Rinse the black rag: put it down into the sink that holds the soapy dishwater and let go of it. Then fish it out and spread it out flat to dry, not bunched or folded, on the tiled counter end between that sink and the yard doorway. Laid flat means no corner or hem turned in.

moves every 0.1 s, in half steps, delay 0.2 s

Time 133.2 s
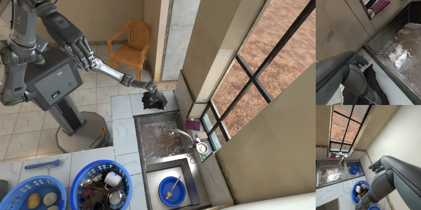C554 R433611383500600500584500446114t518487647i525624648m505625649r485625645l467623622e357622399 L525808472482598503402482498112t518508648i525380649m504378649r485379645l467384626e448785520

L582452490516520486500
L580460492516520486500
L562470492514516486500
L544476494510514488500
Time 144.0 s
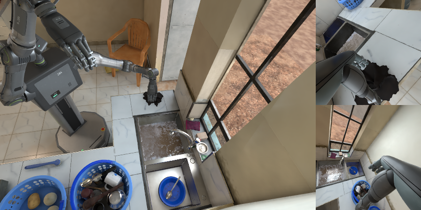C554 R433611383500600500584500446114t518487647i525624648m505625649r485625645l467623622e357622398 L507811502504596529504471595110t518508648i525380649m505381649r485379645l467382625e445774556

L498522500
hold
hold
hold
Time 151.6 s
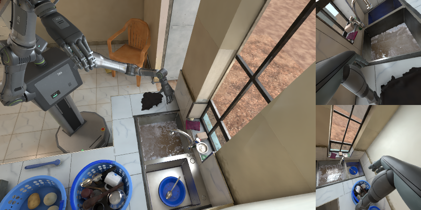C554 R433611383500600500584500446114t518487647i525624648m505625649r485625645l467623622e357622399 L539797484495599515440485578110t518508648i525380649m504380649r485379645l467382625e458765535

L480502504500502504500
L462508508502504508500
L436518516502506512500
L418526520504510516500
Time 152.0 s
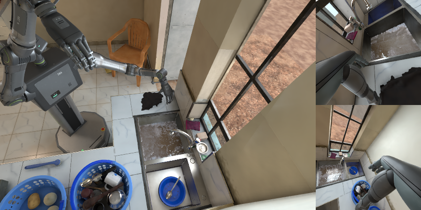C554 R433611383500600500584500446114t518487647i525624648m505625649r485625645l467623622e357622399 L538797484494599515440484579110t518508648i525380649m504380649r485379645l467382625e458766535

L406532524504510520500
L406532524504510520500
L422532520502508518500
L442532514502506514500
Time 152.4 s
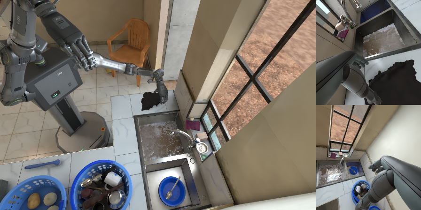C554 R433611383500600500584500446114t518487647i525624648m505625649r485625645l467623622e357622399 L525802488486597518446478581110t518508648i525380649m504380649r485379645l467382625e454770541

L462532508500504510500
L476534504
L486536502500502504500
L492536502
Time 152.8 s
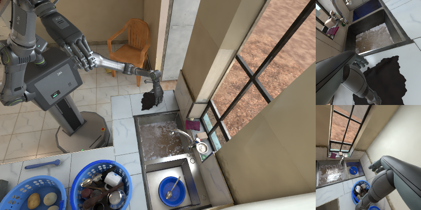C554 R433611383500600500584500446114t518487647i525624648m505625649r485625645l467623622e357622398 L515808490480596519451473583110t518508648i525380649m504380649r485379645l467382625e449774546

L494536500
L496532500
L496520500
hold
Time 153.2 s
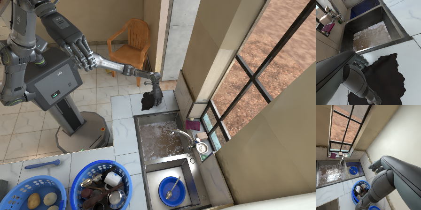C554 R433611383500600500584500446114t518487647i525624648m505625649r485625645l467623622e357622398 L514814490479596519452473583110t518508648i525380649m504380649r485379645l467382625e447777546

hold
hold
hold
L498500498
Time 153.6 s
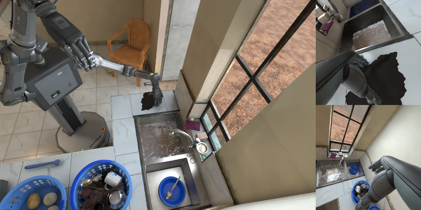C554 R433611383500600500584500446114t518487647i525624648m505625649r485625645l467623622e357622398 L514816491479596519452473583110t518508648i525380649m504380649r485379645l467382625e446778546

L498502498
hold
L498500500
hold
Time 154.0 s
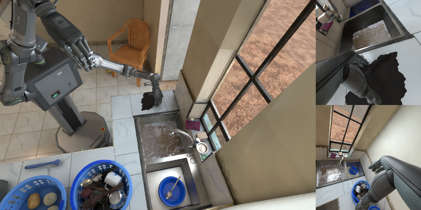C554 R433611383500600500584500446114t518487647i525624648m505625649r485625645l467623622e357622398 L514817490479596519451473583110t518508648i525380649m505381649r485379645l467382625e446778546

hold
L496500500
L496502500m500499500
hold
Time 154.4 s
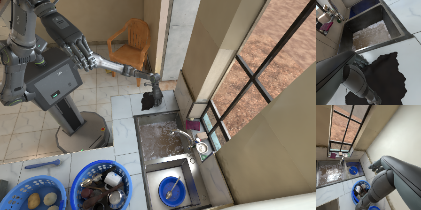C554 R433611383500600500584500446114t518487647i525624648m505625649r485625645l467623622e357622398 L514817490479596519451473583110t518508648i525380649m505381649r485379645l467382625e446779546

hold
hold
Lm501498500
hold
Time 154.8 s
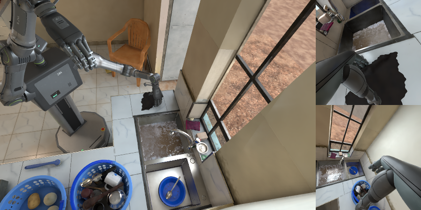C554 R433611383500600500584500446114t518487647i525624648m505625649r485625645l467623622e357622399 L514817490479596519451473583110t518508648i525380649m505381649r485379645l467382625e446779546

hold
L500502494
L504502484502500502500m500497500
L510504474
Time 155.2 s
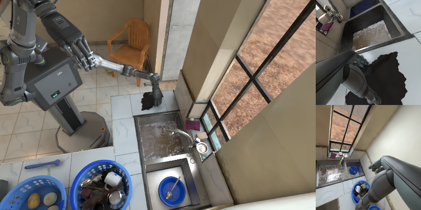C554 R433611383500600500584500446114t518487647i525624648m505625649r485625645l467623622e357622398 L514817490479596519451474583110t518508648i525380649m505381649r485379645l467382625e446779546

L514502468504500502500
L518504466m500494500
L522504468m500493500
L524504470m499491500
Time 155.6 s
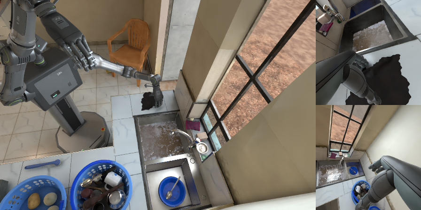C554 R433611383500600500584500446114t518487647i525624648m505625649r485625645l467623622e357622398 L516817487479596519451473583109t518508648i525380649m505384649r485379645l467382625e448779542

L522504474
L518504480m499489500
L510504488m499489500
Lm499488500
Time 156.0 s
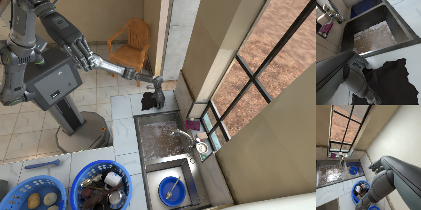C554 R433611383500600500584500446114t518487647i525624648m505625649r485625645l467623622e357622398 L520817482479596520451472583109t518508648i525380649m505384649r485379645l467382625e450778535

Lm499488499
Lm499488499
Lm499488499
hold
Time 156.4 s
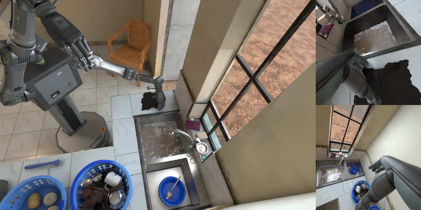C554 R433611383500600500584500446114t518487647i525624648m505625649r485625645l467623622e357622399 L522817481479596519451473583110t518508648i525380649m505382649r485379645l467382625e451777533

Lm499489499
L498496500500500500500
L498486498502500502500
L498470498
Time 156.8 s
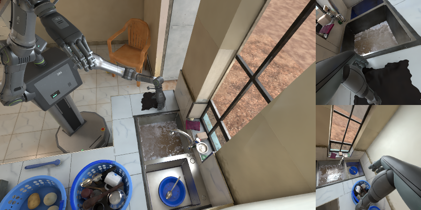C554 R433611383500600500584500446114t518487647i525624648m505625649r485625645l467623622e357622399 L522817481479596519451473583111t518508648i525380649m505380649r485379645l467382625e451777533

L496446496m500497500
L494426498502502502500m501506501
L480424500502508500500m501509501
L466436504502518496500m500508501
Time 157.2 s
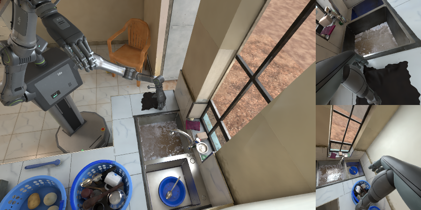C554 R434611383500600500584500446114t518487647i525624648m505625649r485625645l467623622e357622398 L522812481479596520451472583114t518508648i525380649m504371648r485379645l467382625e453776533

L448464506504526494500m500504500
L438490506504534492500m500502500
L432508508504536492500
L430518508504538494500
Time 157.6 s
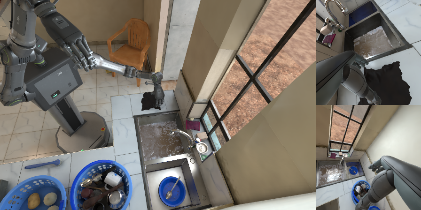C554 R433611383500600500584500446114t518487647i525624648m505625649r485625645l467623622e357622399 L516803482483596523460472587111t518508648i525380649m505380649r485379645l467382625e453773536

L438522508504532494500
L448524506504528496500
L460528504504520496500
L470532502502516498500
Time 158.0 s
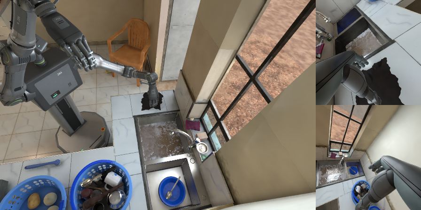C554 R433611383500600500584500446114t518487647i525624648m505625649r485625645l467623622e357622399 L506806483493596528477471593110t518508648i525380649m505380649r485379645l467382625e448778541

L480536502
L486538500500506500500
L492536500
L494532500
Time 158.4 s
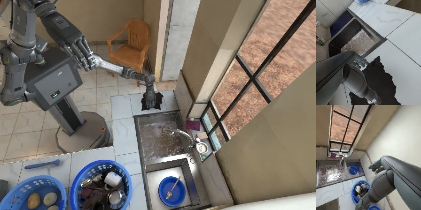C554 R433611383500600500584500446114t518487647i525624648m505625649r485625645l467623622e357622398 L502811484497595530484470594110t518508648i525380649m505380649r485379645l467382625e445782542

L496520500
hold
L498502500
hold
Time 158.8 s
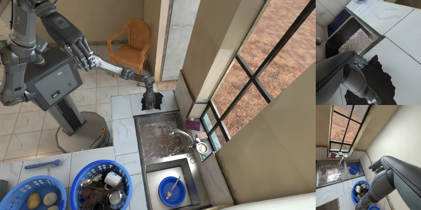C554 R433611383500600500584500446114t518487647i525624648m505625649r485625645l467623622e357622399 L502816484497595530485470594110t518508648i525380649m505380649r485379645l467382625e442785542

hold
hold
hold
L498502500m500499500
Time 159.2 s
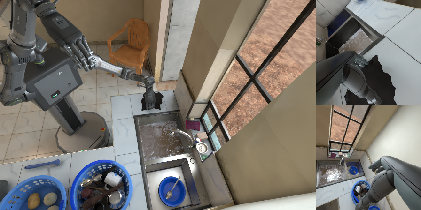C554 R433611383500600500584500446114t518487647i525624648m505625649r485625645l467623622e357622399 L502817484498596529485471594110t518508648i525380649m505381649r485379645l467382625e442785542

L498504500
L496506500
hold
hold
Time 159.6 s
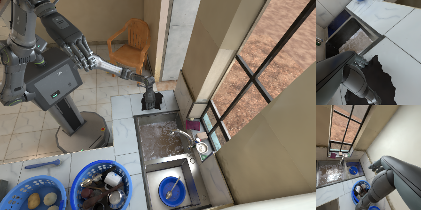C554 R433611383500600500584500446114t518487647i525624648m505625649r485625645l467623622e357622399 L502817484498596529485471595110t518508648i525380649m505381649r485379645l467382625e442785542

hold
L500504500504502500500m500498501
L502506498504508500500
L504506494504514500500m499497501
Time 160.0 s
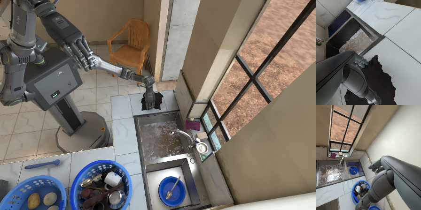C554 R433611383500600500584500446114t518487647i525624648m505625649r485625645l467623622e357622399 L502817483498596529485472595110t518508648i525381649m505381649r485379645l467382625e442786542

L506506492504518500500
L508506490504520500500i500499500m499495500
L508506488504520500500m499493500
L508506488504520500500i500497500m500492500
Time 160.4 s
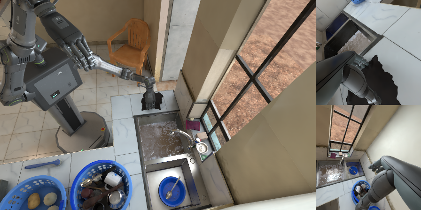C554 R433611383500600500584500446114t518487647i525624648m505625649r485625645l467623622e357622399 L503817483501596529492471595107t518508648i525382650m505384650r485379645l467382625e442785541

L508506488504520500500i500495499
L508506488504522500500i500495498m500491499
L508506486504522500500i500494498
L508506484504522500500m500491499
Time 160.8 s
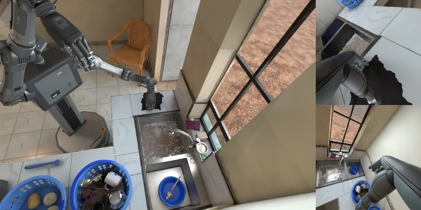C554 R433611383500600500584500446114t518487647i525624648m505625649r485625645l467623622e357622398 L505817481505596529504471596107t518508648i525384650m505383650r485379645l467382625e444785538

L508506484504522500500i500495499m500491499
L508504484504522500500
L508506486504520500500
L506506486504520500500m500492500
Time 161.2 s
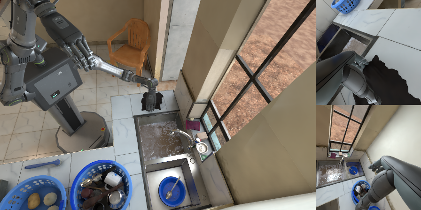C554 R433611383500600500584500446114t518487647i525624648m505625649r485625645l467623622e357622398 L507817479508596528516471594110t518508648i525380649m505381649r485379645l467382625e446784534

L506506486504518500500
L504506488504514500500m499492500
L500506492i500498499
hold
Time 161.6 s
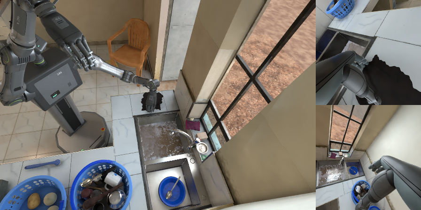C554 R433611383500600500584500446114t518487647i525624648m505625649r485625645l467623622e357622398 L509817477511596527527471592110t518508648i525380649m505381649r485379645l467382625e448783530

Lm499491500
hold
Lm499490499
L498496498500500500500
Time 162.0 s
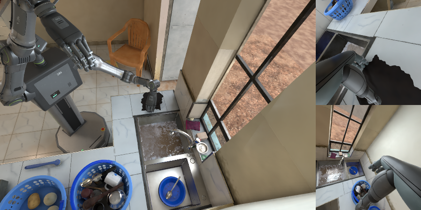C554 R433611383500600500584500446114t518487647i525624648m505625649r485625645l467623622e357622398 L509817477512596527529471591110t518508648i525380649m505382649r485379645l467382625e449782528

L498482498502500500500i500501500m499489499
L498464498i500502501
L498438496m500497500
L500418498502496500500m500506501
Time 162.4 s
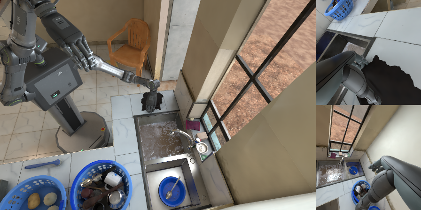C554 R433611383500600500584500446114t518487647i525624648m505625649r485625645l467623622e357622398 L509816476512596527529471591114t518508648i525379649m504373648r485379645l467382625e449782529

L510418498500486500500i500501500m501508501
L522432500498474500500m501507500
L534456500496464498500
L542478500496456498500
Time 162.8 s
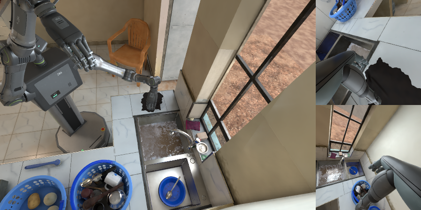C554 R433611383500600500584500446114t518487647i525624648m505625649r485625645l467623622e357622399 L510804476511595528525470592111t518508648i525380649m505378649r485379645l467382625e452777528

L544488502496454498500
L544494500496452496500
L544494500494452496500
L544496502494452496500
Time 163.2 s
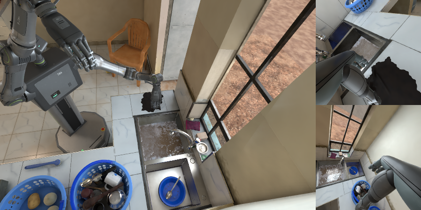C554 R433611383500600500584500446114t518487647i525624648m505625649r485625645l467623622e357622399 L517800476504596528501472596110t518508648i525380649m505380649r485379645l467382625e455773529

L544494502494452496500
L544496502494452496500
L546494502494452496500
L546494502496452496500
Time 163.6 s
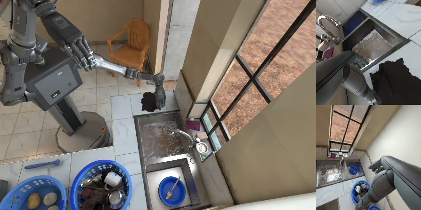C554 R433611383500600500584500446114t518487647i525624648m505625649r485625645l467623622e357622399 L524800476498597525474475593110t518508648i525380649m505380649r485379645l467382625e456771529

L544494502496452496500
L542496502496454496500
L540496502496456496500
L538496502496458496500
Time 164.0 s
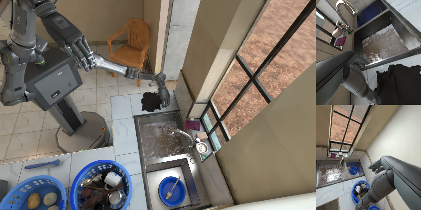C554 R433611383500600500584500446114t518487647i525624648m505625649r485625645l467623622e357622399 L532799476493598521449478583110t518508648i525380649m505380649r485379645l467382625e457769528

L530496500496466496500
L522496500496476496500
L510496500498486498500
hold
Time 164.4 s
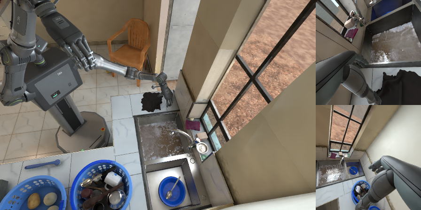C554 R433611383500600500584500446114t518487647i525624648m505625649r485625645l467623622e357622399 L539799477489598516431481570110t518508648i525380649m505380649r485379645l467382625e458768526

hold
hold
L492500502500506500500
L488502506500514500500
